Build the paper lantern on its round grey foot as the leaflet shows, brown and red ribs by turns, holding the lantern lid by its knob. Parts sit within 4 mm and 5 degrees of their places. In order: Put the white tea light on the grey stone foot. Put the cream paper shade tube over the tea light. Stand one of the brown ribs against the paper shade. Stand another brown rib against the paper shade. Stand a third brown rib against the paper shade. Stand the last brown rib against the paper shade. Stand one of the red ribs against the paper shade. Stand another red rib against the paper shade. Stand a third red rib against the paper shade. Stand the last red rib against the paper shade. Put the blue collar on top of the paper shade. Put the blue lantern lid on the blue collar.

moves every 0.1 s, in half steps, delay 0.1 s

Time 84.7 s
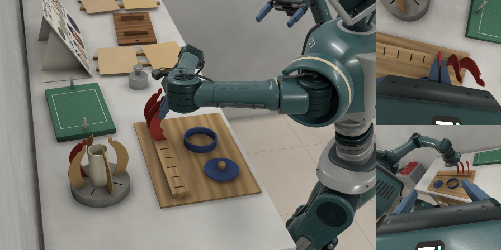C534 R571700689441534427428518567110e640746715 L484755635459591490473498596003e503692567

L500472500e499480498
L498460496
L496454486500496500500
L490460452500478500500
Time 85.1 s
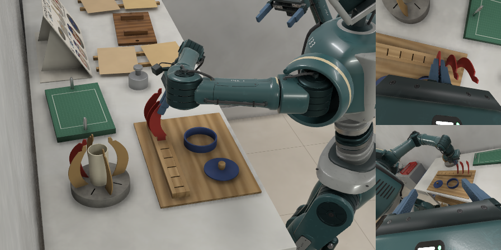C534 R571700689441534427428518567110e640746715 L484750635459591491473498596003e503688566

L483472414500460500500
L479488389500450500500
L477498377497444499500
L476502373497442499500e516496421
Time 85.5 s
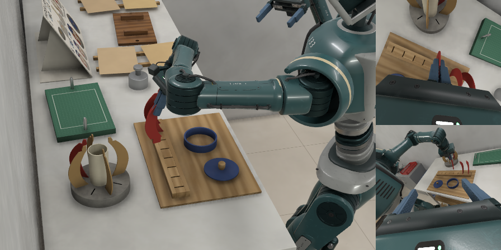C534 R571700689441534427428518567110e640746715 L480743618463591481449497586003e503686554

L476502373500442500500
L477500375500444500500
L477502375497446499500
L469502378497450499500
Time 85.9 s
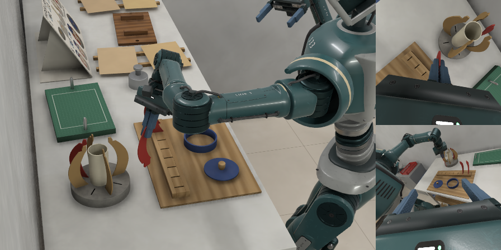C534 R571699689441534427428518567110e639746715 L475744590475591467417498556003e508686536

L461500384500456500500
L443500394500472500500
L425500406498488501500e516496476
L406500427498496501500e496494506
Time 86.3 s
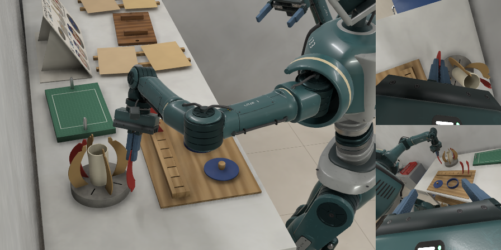C534 R571699689441534427428518567110e639746715 L466744564488591461404499527003e515687523

L393498454e477496538
L404500509
L424498561
L458502584
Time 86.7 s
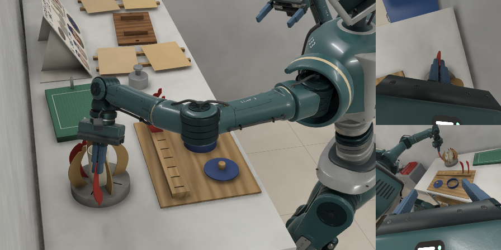C534 R571700689441534427428518567110e640746715 L445744554490591460403499524003e511687531

L486508580
L498516551
L500520520
L500514504
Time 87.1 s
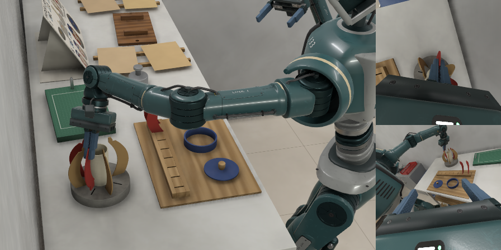C534 R571700689441534427428518567110e640746715 L440745569488591460403499525003e505688545

hold
L501500502
hold
hold
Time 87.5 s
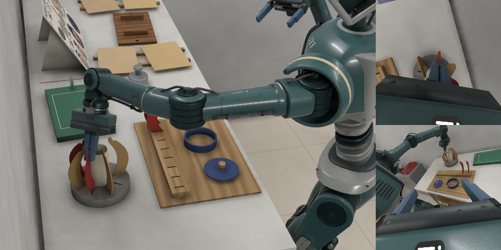C534 R571700689441534427428518567110e640746715 L440747569488591460403498525003e505689546

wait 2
L499502503
L500504504
L500508504
L501510502
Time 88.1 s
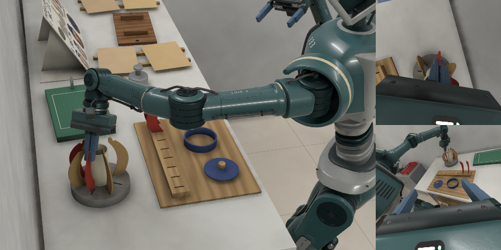C534 R571700689441534427428518567110e640746715 L440748570488591460403499525003e505689546

L500510500
L500510500
L500510500
L500510500
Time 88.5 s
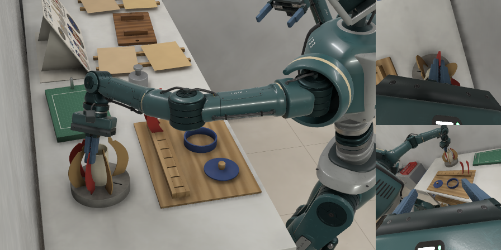C534 R571700689441534427428518567110e640746715 L440750570488591460403499525003e505690546

L500512500
L500512500
L500510500
L500508500
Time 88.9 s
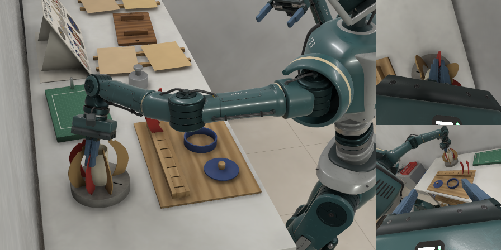C534 R571700689441534427428518567110e640746715 L440753570488591460403499525003e505691547

L500510500
L500510500
L500508500
hold
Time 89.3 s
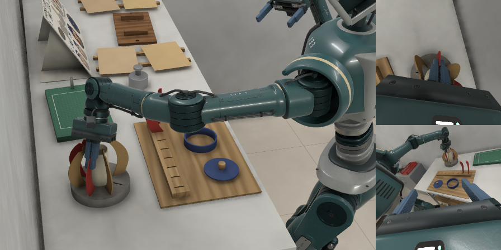C534 R571700689441534427428518567110e640746715 L440755570488591460403498525003e505692547

hold
hold
L500502500499500498511
hold
L500502500
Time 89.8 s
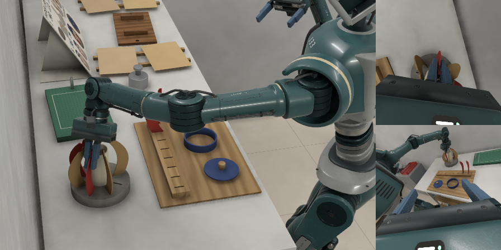C534 R571700689441534427428518567110e640746715 L440755570489591460403499525012e505692547

hold
hold
hold
hold
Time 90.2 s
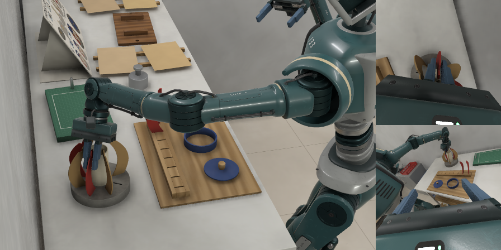C534 R571700689441534427428518567110e640746715 L440755570489591460403499525014e505692548

hold
L499488503
L501472506
L503448512
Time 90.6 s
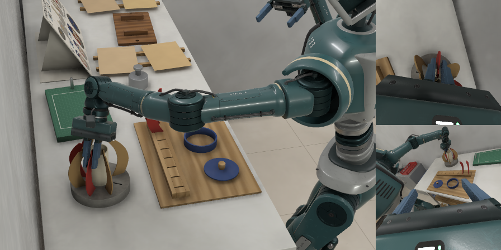C534 R571700689441534427428518567110e640746715 L440753570489591460403499525014e505692548

L508432518500502500500
L521436539500510500500
L536452563500520500500
L551474583500532500500
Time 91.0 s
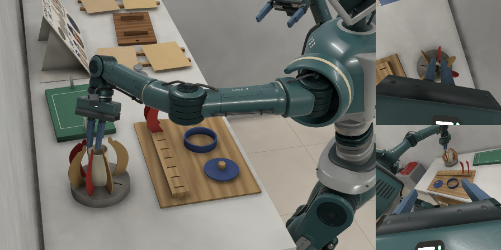C534 R571700689441534427428518567110e640746715 L443740577486591461405499531014e505687547

L561492596500538500500e498486512
L565500600500540500500
L566502602500542500500
L567502604500542500500
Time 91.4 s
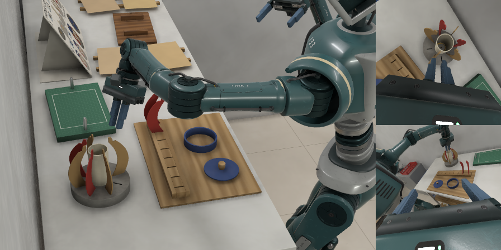C534 R571700689441534427428518567110e640746715 L457738599475591466418498557014e504684550

L566502602500542500500
L567502604502542499500
L567502604502542499500
L567502604500542500500
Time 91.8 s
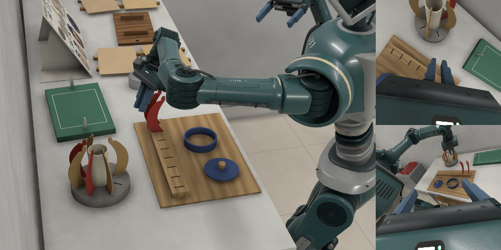C534 R571700689441534427428518567110e640746715 L471738622465590476441498580014e503684560

L566502602500542500500e503492568
L559502592501538497500
L548502575502530499500
L526512545502518499500
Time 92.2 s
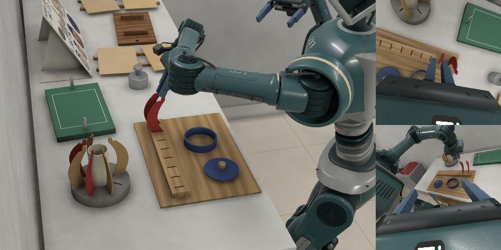C534 R571700689441534427428518567110e640746715 L485739644459591487467498594014e504683574

L506520519500508500500
L498516505500504500500
L498504501
hold
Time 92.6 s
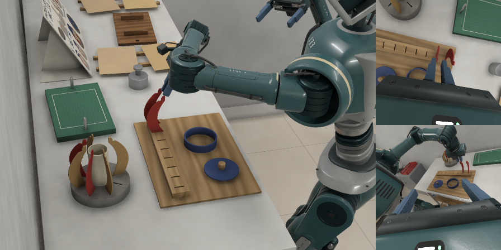C534 R571700689441534427428518567110e640746715 L487742648458590490474498596014e504684579

hold
L496508495500500500506
L492518492
L487534495
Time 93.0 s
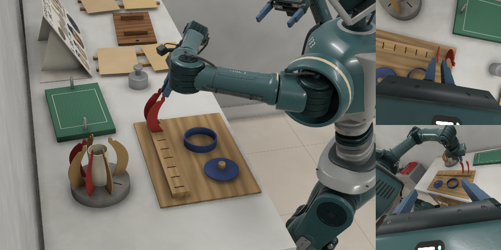C534 R571700689441534427428518567110e640746715 L486743647458590490474498596014e504685579

L480544498
L480542498
L485532500
L491524499
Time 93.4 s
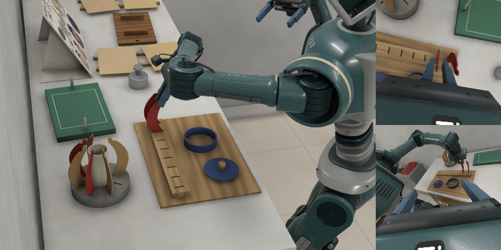C534 R571700689441534427428518567110e640746715 L482751647458590490474498596020e504689578

L493516499
hold
L499502498
hold
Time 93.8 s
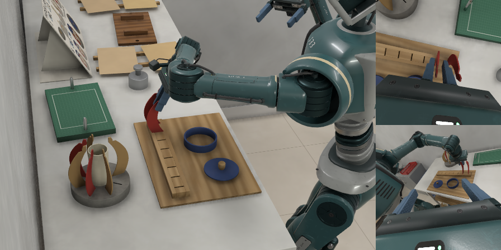C534 R571700689441534427428518567110e640746715 L481754646458590490474498596020e504691578

hold
L500500500502500499480
hold
hold
hold
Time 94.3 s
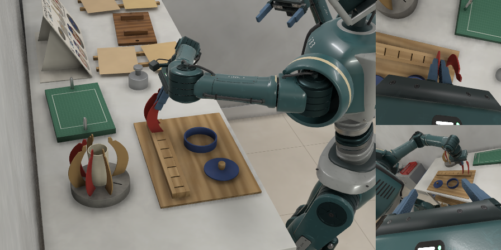C534 R571700689441534427428518567110e640746715 L481754646458591491474498596003e504691578

hold
hold
L500490500
L500476500
L499462498
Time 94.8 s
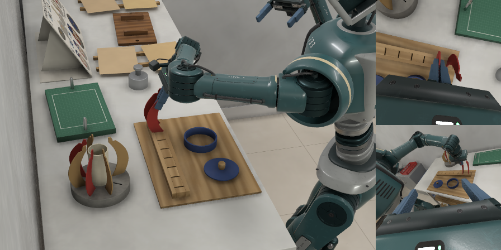C534 R571700689441534427428518567110e640746715 L481753646459591491474498596003e504691578

L496456495498506501500
L480460478498530501500
L465468459499554498500
L455482445501572497500
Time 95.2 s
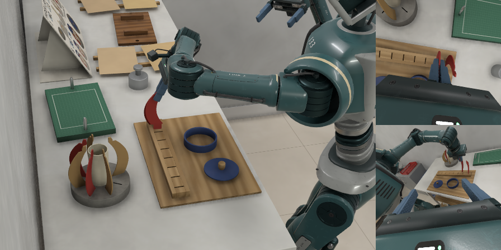C534 R571700690441534427428518567110e640746715 L479745644457590494484498599003e503686573

L451496441499580498500
L450500439500584500500e516498386
L454500439500584500500
L457500440500580500500
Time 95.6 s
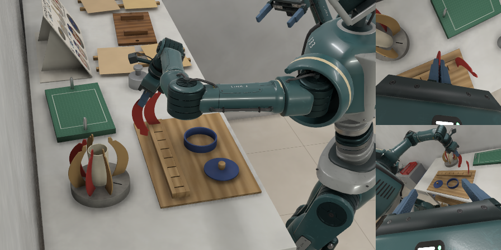C534 R571700689441534427428518567110e639746715 L469742631462591518541499591003e505685548

L458502442500576500500
L459500446500574500500
L463500444500572500500
L462500442500574500500
